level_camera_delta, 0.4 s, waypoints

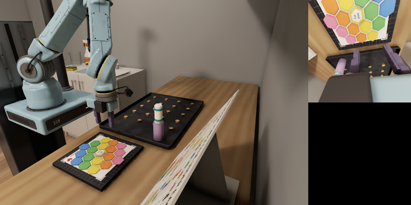R -155 302 541, 1 100 0, -88 1 48, 50. Base. Camera 1184, -1 39 92, 100 2 0

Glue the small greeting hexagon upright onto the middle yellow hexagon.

R556459644500500500499 B500500500
